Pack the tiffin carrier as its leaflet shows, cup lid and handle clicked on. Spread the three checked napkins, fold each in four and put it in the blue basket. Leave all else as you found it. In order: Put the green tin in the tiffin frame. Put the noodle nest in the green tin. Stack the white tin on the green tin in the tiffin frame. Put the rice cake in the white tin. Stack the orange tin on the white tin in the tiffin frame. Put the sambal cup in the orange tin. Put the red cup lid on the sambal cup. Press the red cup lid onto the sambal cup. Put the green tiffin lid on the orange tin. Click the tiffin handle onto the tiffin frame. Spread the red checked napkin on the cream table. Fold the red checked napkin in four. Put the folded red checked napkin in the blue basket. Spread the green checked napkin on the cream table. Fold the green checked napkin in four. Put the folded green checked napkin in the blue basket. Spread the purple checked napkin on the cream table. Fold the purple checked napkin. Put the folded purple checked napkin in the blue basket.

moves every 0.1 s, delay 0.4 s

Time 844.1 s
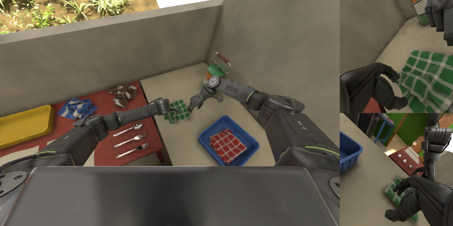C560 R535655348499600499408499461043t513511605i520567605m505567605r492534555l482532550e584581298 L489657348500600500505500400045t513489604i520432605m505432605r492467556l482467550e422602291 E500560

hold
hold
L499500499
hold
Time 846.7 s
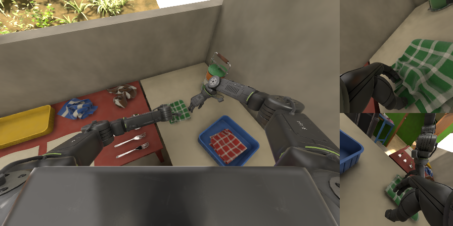C560 R536655348499600499408499461043t513511605i520567605m505567605r492534555l482532550e584582298 L488667346500600500517500401045t513489604i520432605m505432605r492467556l482467550e425606289 E500560

L499502499
hold
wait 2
Li500500501
hold
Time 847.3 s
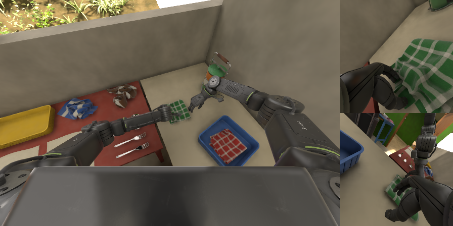C560 R536655348499600499408499461043t513511605i520567605m505567605r492534555l482532550e584582299 L488668346500600500517500401045t513489604i520432605m505432605r492467556l482467550e426606289 E500560

L499500499
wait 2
Lt500502501i500497500m500497500
L500501498
L500501497i500496499
L500501496t500503500i500494499m500497500
L500500496i500494500
L500500495t500505500i500492500m500496500
L500500495t500503500
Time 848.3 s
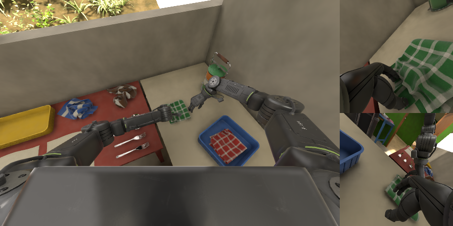C560 R536655348499600499408499461043t513511605i520567605m505567605r492534555l482532550e584582299 L488667346500600500517500401049t513491605i520431605m505430605r492467556l482467550e426606289 E500560

L500501495t500505500i500492500m500495501
L500501496
L500501496t500504499i500494499m500495500
L500501496t500503500i500501500m500495500
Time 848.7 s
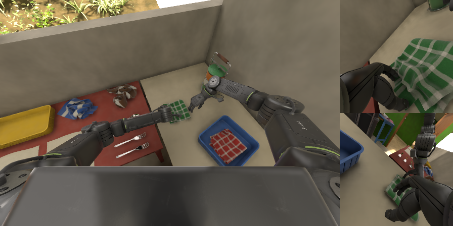C560 R536655348499600499408499461043t513511605i520567605m505567605r492534555l482532550e584582298 L488668345500600500517500401058t513495605i520424605m505426605r492467556l482467550e425607288 E500560

R499499499 Li500503500
Lm499496500
L499500499
Lm499498500
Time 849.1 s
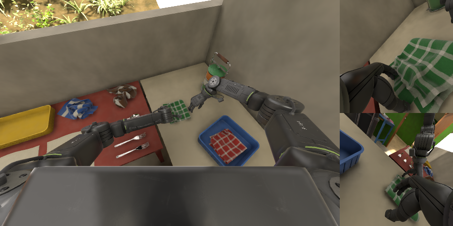C560 R536655348499600499408499461043t513511605i520567605m505567605r492534555l482532550e584582299 L488668344500600500517500401068t513499604i520417605m506421605r492467556l482467550e425607288 E500560

hold
Lm500500501
Lm500501501
hold
Lt500499500i500502500
Lt500493501i500505501m500504500r500500499l500500499
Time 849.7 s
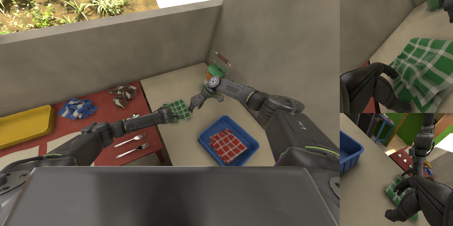C560 R536655348499600499408499461043t513511605i520567605m505567605r492534555l482532550e584582298 L488668343500600500517500401069t513501605i520420605m505419605r492467556l482467550e425607287 E500560

L500496499t500486501i500508501m500507500r500500497l500500498
R500498499 L500488500t500482500i500509501m500510500
R500497499 L500479500t500487499l500500498
R500496499 L500473501t500495499i500504500r500500498l500500498e494490510
R499496498 L500475503500503500500t501488497i499512498m500511498r500500498e493486513
R499496498 L502482506500508500500t500506500i500501499m500504500r500500502l500501502e493486513
R499497499501501500500 L502490506500509500500r500500502l500501503
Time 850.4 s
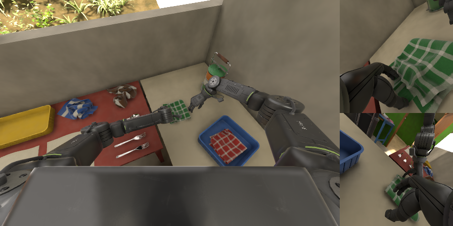C560 R536655348499600499408499461043t513511605i520567605m505567605r492534555l482532550e584581298 L488666343500600500517500401046t513486605i520429606m505427605r492467553l482467548e424606288 E500560

R499498499 Ll500500503
Lr500500502
R500499498500500500500
hold
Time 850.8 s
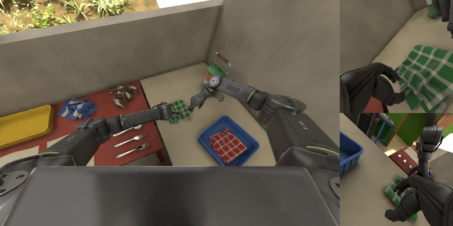C560 R536654348499600500408499461043t513511605i520567605m505567605r492534555l482532550e585581298 L489658345500600500512500401034t513481604i519436605m505434605r492467553l482467548e422602292 E500560

hold
R499500499 L499501499
R499506499e498507501 L499506499e501506501
R499514499e498516501 L500515499e501515501
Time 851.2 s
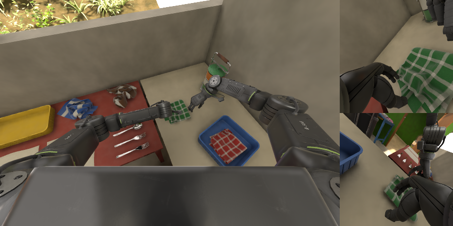C560 R536653348499600500408499462043t513511605i520567605m505567605r492534555l482532550e585581298 L489658346500600500509500400043t513488605i520432605m505433605r492467555l482467550e422602292 E500560

R499523499e498524501 L500523499e501524500
R500527499e498528501 L500527499e501528500
R500526499e499528501 L499526499e500528500
R500520499e499523501 L499520499e500522501
hold
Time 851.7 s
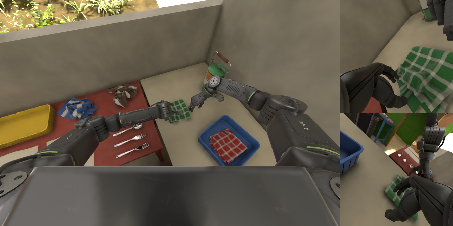C560 R536654348499600500408499462043t513511605i520567605m505567605r492534555l482532550e585582298 L489658346500600500509500400043t513488605i520432605m505433605r492467555l482467550e422603292 E500560

hold
Lt500501500
R499501500 L499508499m501499500
Li501500501
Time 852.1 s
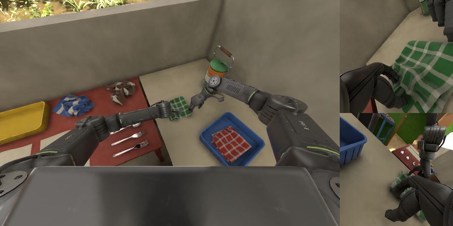C560 R536653348499600500408499462043t513511605i520567605m505567605r492534555l482532550e585581298 L489656346500600501509501400043t513489605i520433605m505433605r492467555l482467550e421602293 E500560

hold
Li501499501
hold
R500497500 L499504498
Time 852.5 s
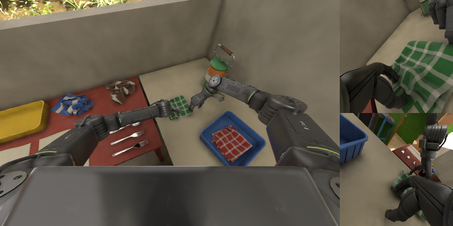C560 R536653348499600500408499462043t513511605i520567605m505567605r492534555l482532550e585581299 L489655347500600501509501400044t513489605i520433605m506433605r492467555l482467550e421601293 E500560

R500494500 L499498498i501498501m499500500
R500491500 L499493498
R500489500 L499487499
R499488499 L501482499e497485512
R499488498 L501480498i500501500e495472522
R499489498 L500481499e494464526
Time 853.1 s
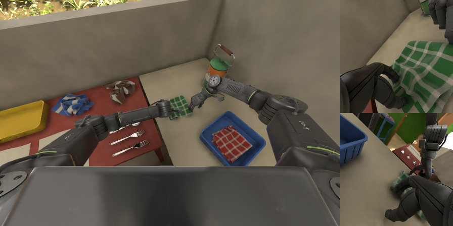C560 R536652348499600500408499462043t513511605i520567605m505567605r492534555l482532550e586580298 L489655346500600501509501400044t513489605i520432606m505432605r492467555l482467550e421601293 E500560

R499489499 L499482499i499501499e495465524
R500492499 L498486500e497474517
R500495499
hold
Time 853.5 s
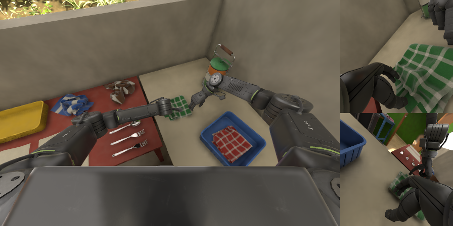C560 R536649348499600500408499462043t513511605i520567605m505567605r492534555l482532550e587578298 L490650346500600500509500400045t513489605i521432606m505432605r492467555l482467550e420594298 E500560

hold
hold
R499499499500501500500 L501499503500506500500
R498499499 L504498508500512500500
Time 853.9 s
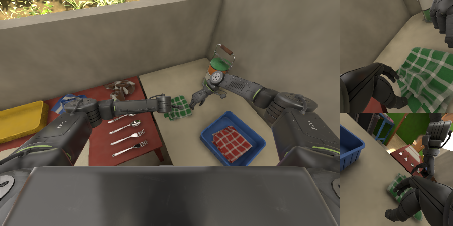C560 R536646348499600500408499462043t513511605i520567605m505567605r492534555l482532550e588578298 L489646346500600500509500400045t513489605i520433605m505432605r492467555l482467550e419588302 E500560

R498499499500502500500 L505498511500517500500
R498499499 L506497513500519500500
R498499498500502500500 L506497513500519500500
R498499498500502500500 L505497513500519499500
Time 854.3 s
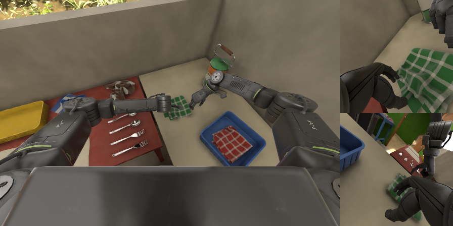C560 R535646348499600500407499462043t513511605i520567605m505567605r492534555l482532550e588577298 L490645347500600500501500400045t513489605i520433605m505432605r492467555l482467550e418587302 E500560

R498499498500502500500 L505497513501519499500
R498499499500502500500 L505498512501519499500e499488506
R498498499500502500500 L506498512501518499500
R499498499500502500500 L506497513500518500500
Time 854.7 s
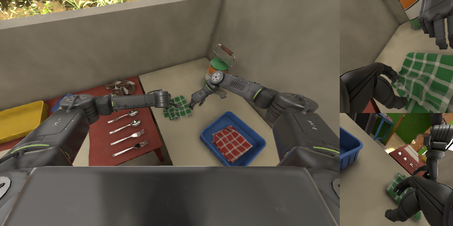C560 R535646348499600500407499464043t513511605i520567605m505567605r492534555l482532550e589578297 L492645351499600500481499402045t513489605i520433605m505432605r492467555l482467550e417584303 E500560

R499498499500502500500 L506497513500519500500
R498499498500502500500 L507497512500519500500
R495499497 L510498511500519499500
R493500496 L514500510500519499500
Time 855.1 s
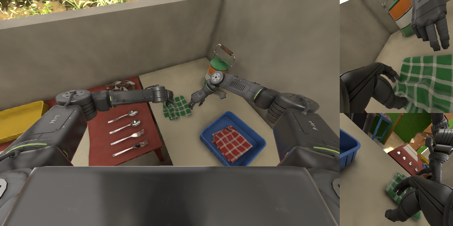C560 R534646348499600500406499466043t513511605i520567605m505567605r492534555l482532550e589577297 L494644356500600500461500408045t513489605i520433605m505432605r492467555l482467550e417580305 E500560

R491500496 L517501510500519499500
R490500496 L518501510500519500500
R489500496 L519502509501519500500
R489500496 L519501509501519500500
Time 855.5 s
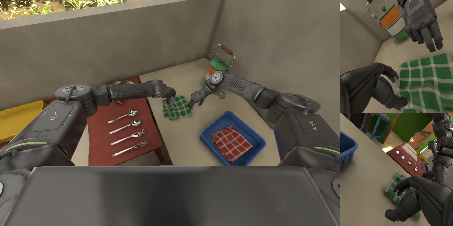C560 R533646347499600500405499468043t513511605i520567605m505567605r492534555l482532550e589577297 L497644360500600500441500419045t513489605i520433605m505432605r492467555l482467550e420577308 E500560

R489500496 L519501509501519500500
R489499495 L518501509500519500500
R489499495 L519501510500519499500
R489499495 L519502509500519499500
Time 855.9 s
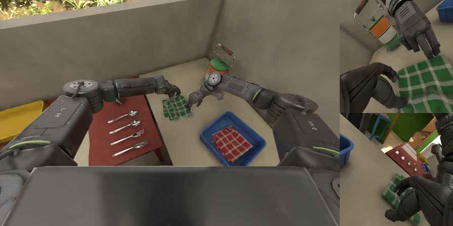C560 R530646346499600500405499468043t513511605i520567605m505567605r492534555l482532550e588578297 L504645363500600500425500434045t513489605i520433605m505432605r492467555l482467550e427575310 E500560

R489500496 L519502509501519499500
R490501496 L518502508501518500500
R493505497 L513507504501513500500
R496510498e493503503 L507510501
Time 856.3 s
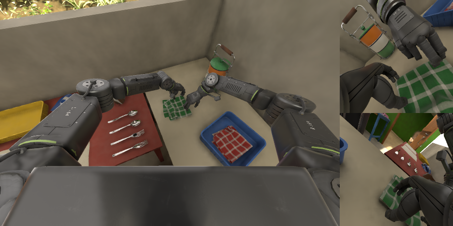C560 R526646345499600500405499468043t513511605i520567605m505567605r492534555l482532550e588578297 L510646367500600499412500452045t513489605i520433605m505432605r492467555l482467550e436577311 E500560

R498509498 L501510499
hold
hold
L499499498
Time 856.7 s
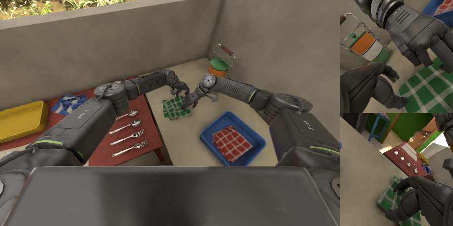C560 R524648344499600500405499468043t513511605i520567605m505567605r492534555l482532550e586579298 L515648369500600500406500467045t513489605i520433605m505432605r492467555l482467550e447580310 E500560

hold
hold
hold
hold
hold
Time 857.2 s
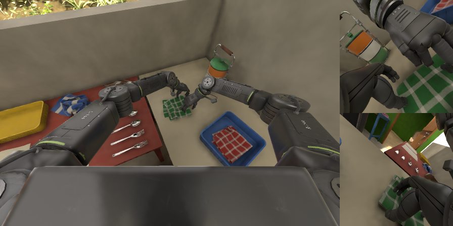C560 R524649344499600500405499468043t513511605i520567605m505567605r492534555l482532550e586580298 L515649370500600500405500467045t513489605i520433605m505432605r492467555l482467550e449581309 E500560

L499498497
hold
L498498497500501500500
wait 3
R499503500 L499503498
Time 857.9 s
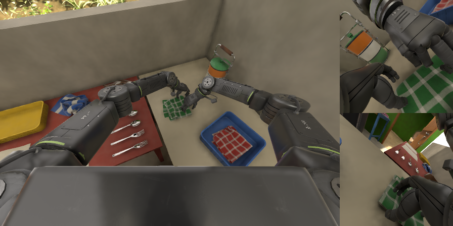C560 R524649344499600500405499468043t513511605i520567605m505567605r492534555l482532550e586580298 L515649369500600500405500468045t513489605i520433605m505432605r492467555l482467550e448581309 E500560

R499506500 L499506498
R499509500 L500509498
R500510499 L500510499
R500510499 L500510499500499499500
R499510499 L499509499
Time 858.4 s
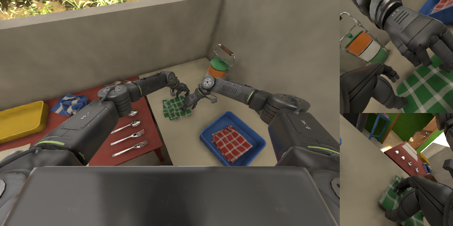C560 R524650344499600500405499468043t513511605i520567605m505567605r492534555l482532550e585580298 L515650369500600500405500468045t513489605i520433605m505432605r492467555l482467550e449581309 E500560

R499507499 L499506498
hold
hold
hold
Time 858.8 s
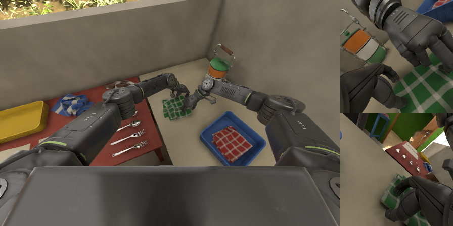C560 R524653344499600500405499468043t513511605i520567605m505567605r492534555l482532550e584582298 L515653369500600500405500468045t513489605i520433605m505432605r492467555l482467550e452583308 E500560

L499499498
R499500499 L499500498
R499501499 L499501498
R499502499 L499500498
R500502499
hold
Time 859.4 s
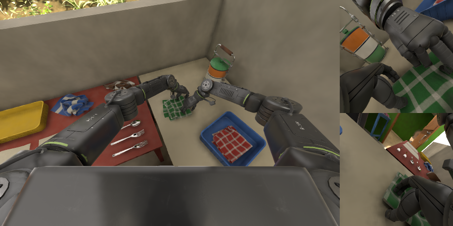C560 R524655344499600500405499468043t513511605i520567605m505567605r492534555l482532550e583583298 L515655369501600500405501467045t513489605i520433605m505432605r492467555l482467550e453584307 E500560

hold
L499500498
hold
hold
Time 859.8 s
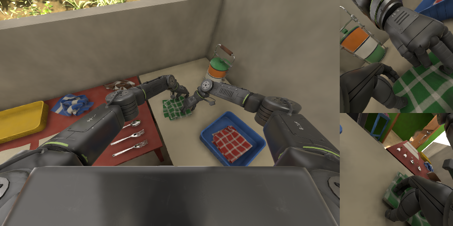C560 R524655345499600500405499468043t513511605i520567605m505567605r492534555l482532550e583583298 L515655370501600500405500467044t513489605i520433605m505432605r492467555l482467550e454584307 E500560

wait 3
Rm500501501
R499501499t500502500i500499500m500499500 Lt500499500i500501500
R498501498t500508499i499496500m500497500r500500499l501500499 L498500498t500494499i500503500m500503499r500499499l500500499
R497501498t500504500i500495500m500495500r500500501l501500500 L497500498t500498500i500502500m500502500r500499500l501500500
R497500498t500505500i500497500m500497500r500499500 L496500497t500496500i500504500m500505500
Rt500501500i500498500r500500501 Lt500496500i500505500l500500501
R498501498t499500500 L496500498t500496500m500505500
R497501498t500505499i500496499m500497499r500500499 L496500498t500496500i500504500m500504500
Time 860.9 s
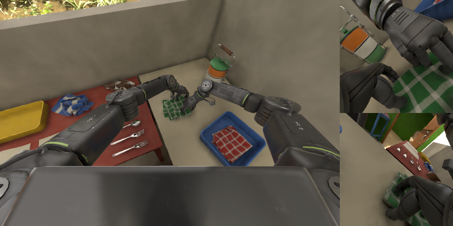C560 R523655345499600500405499468036t513516604i520565605m505565605r492534555l482532550e583583298 L515655370500600500405500467040t512487604i520435605m505434605r492466555l482467550e453584307 E500560

R497501498t501512498i499493499m500494499r500500497l500500498 L496500498t500496500i500504500m500504500
R497500498t502517495i499491498m500491498 L496500497t500496500i500504500m500504500
R497500498t501515496i499491499 Lt500496500i500504500m500504500
R497501498i500493499m500494499r500500498l501500498 L496501497t500496500i500504500m500504500
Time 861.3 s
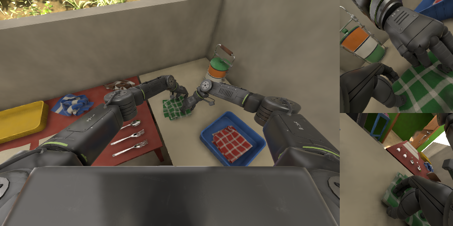C560 R523655344499600500405499468032t513518604i520563605m505563605r492534555l483532550e583583298 L514655369501600500405500467032t512484604i520439605m505439605r492466555l482467550e452584307 E500560

R497501498t500506499i500495500m500495500r500500498 Lt500496500i500504500m500505500
R497500498t500505499i500495499r500500498l501500498 L496500498t500495500i500504500
Rt500506498i500495499m500495499r499500498l500500498 L496500498t500495500i500505500m501505500
R497501499t501508498i500495499r499500498l500500498 Lt500494500i500505500m501505500
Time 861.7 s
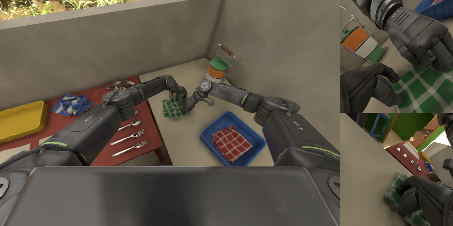C560 R522655344499600500405499468007t514534601i519553604m505554603r492534553l483532548e582583298 L514655369501600500405501467025t512481605i520444605m505443605r492466555l482467550e450584308 E500560

R497501499i499495499m499495499r500500498 L497500498t500494500i500506500m500505500
Ri499495499r500501498l500501499 Lt500494500i500506500m500505500
R497501498t501509497i499494499m500495499l500501499 L497501498t500493500i500507500m500506500
Rt501510496m500495498 L497501498t500492499i499508499m500506499
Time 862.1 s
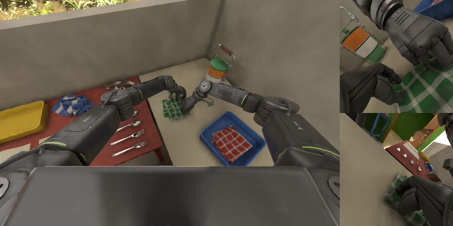C560 R521655344499600500405499468004t514534601i520551604m505551603r492534550l483533545e582583299 L513655369501600500405500467017t513477605i520447606m506449605r492466555l482467550e449584308 E500560

R498500499i500494498m500495498r500501499l500501499 Lt500492499i499508499m500507499
Rt501511496m500495498 Lt500492499i499508498m499507499
Lt501497499i500508498m499507499
Rr500501499l500501499 Lt501491497i499505498m499505497l500500499
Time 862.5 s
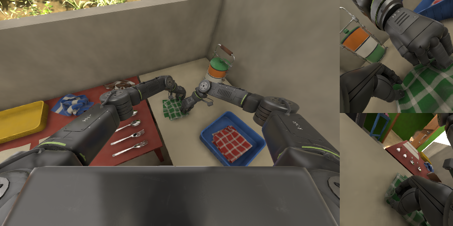C560 R521655344499600500405499468003t514533602i519549604m505550603r492534548l482534544e582583299 L512655369501600500405501467007t512473605i521453606m506453606r492466555l482467550e448584308 E500560

Lt502483495i497508497m499508496r500500498l500500498
R499501498 Lt503476492i496509496m499510494
Rm499495499 Lt503476491i496510496r499500497l501500498
Ri499495499 Ll501499498
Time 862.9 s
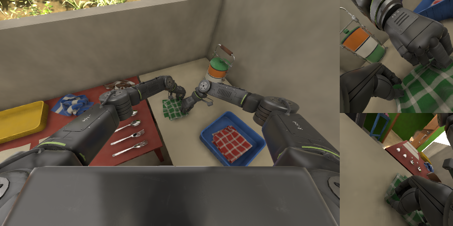C560 R521655344499600500405499468002t514534602i520549604m506549603r492535547l482535543e582583299 L512655369501600500405501467003t512473606i521459605m505457607r492466555l482467550e448584308 E500560

Rt500511496 Lr500500498
Ri499494498m500495498 Lr500500498l500500498
R499501499t501512496m500494498 L497500499r500500498l500500498
R499496499e498496501 L498496499r500500498e502495500
R499488499i499494498e498488501 L498487499r500500498l500500498e502487500
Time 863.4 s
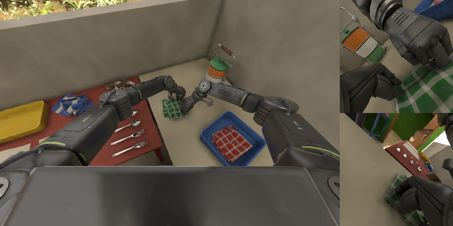C560 R521655344499600500405499468002t514534602i519548604m505549604r492536547l482535542e582583299 L512655369501600500405501467000t511470605i519458605m506458605r492466552l482466547e448585308 E500560

R499479499t501513495e498479501 L498478499r500499498e502479500
R499472498e499474501 L498471499l500499498e502474500
R499472498i499493498e498474501 L498472498r500499498e504473499
R499478498m500494498e497479501 L499478498e505479499
Lr500499499
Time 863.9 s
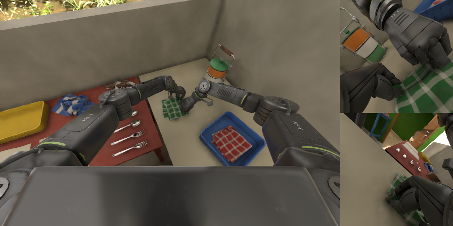C560 R521655343499600500405499468001t514534603i519548604m505547604r492536547l482535542e582582298 L512655368501600500405501467000t511470605i519458605m506458605r492466549l482466545e447583307 E500560

Rt501513495
Ri499492497
Rt501514494m499494497
hold
